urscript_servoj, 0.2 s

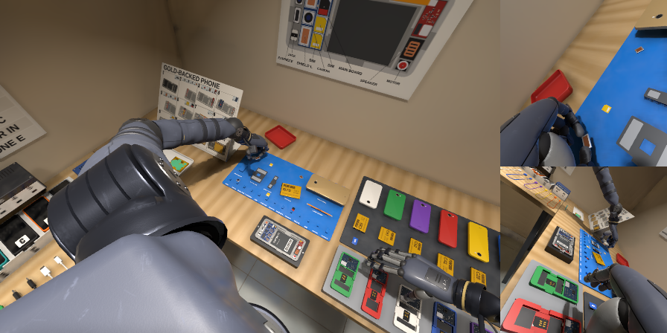R joints 26 25 -35 85 84 -76 -73, 460 -65 89, -4 26 -97, -13 96 26, 96, tips 15 -12 123, 21 106 124, 4 106 125, -13 107 122, -28 104 102. L joints 16 63 -37 71 77 -31 -13, 500 518 20, -5 1 -100, -99 10 5, 6, tips 17 -31 106, 18 -62 108, 6 -43 70, -10 -41 62, -21 -39 56. Torso joints 814. Base. Head 51 51. Camera 98 60 716, 39 49 -78, 78 -62 0
servoj([0.4555, 0.4366, -0.6141, 1.4869, 1.4582, -1.3261, -1.2750]) # right
rq_move(0) # right
set_thumb([0.015, -0.012, 0.123]) # right
set_index([0.021, 0.106, 0.124]) # right
set_middle([0.004, 0.106, 0.125]) # right
set_ring([-0.013, 0.107, 0.122]) # right
set_little([-0.028, 0.104, 0.102]) # right
servoj([0.2789, 1.0931, -0.6489, 1.2327, 1.3495, -0.5425, -0.2319]) # left
rq_move(239) # left
set_thumb([0.017, -0.031, 0.106]) # left
set_index([0.018, -0.062, 0.108]) # left
set_middle([0.006, -0.043, 0.070]) # left
set_ring([-0.010, -0.041, 0.062]) # left
set_little([-0.021, -0.039, 0.056]) # left
set_torso([0.814])
set_base([0.000, 0.000, 0.0000])
set_head([0.8980, 0.8906])

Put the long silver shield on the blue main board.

servoj([0.4549, 0.4381, -0.6135, 1.4907, 1.4585, -1.3264, -1.2732]) # right
servoj([0.2284, 1.1887, -0.6579, 1.4061, 1.2099, -0.5329, 0.0349]) # left
rq_move(246) # left
set_thumb([0.017, -0.033, 0.105]) # left
set_index([0.018, -0.058, 0.107]) # left
set_little([-0.021, -0.040, 0.056]) # left
set_base([0.000, 0.000, 0.0004])
set_head([0.8956, 0.8905])
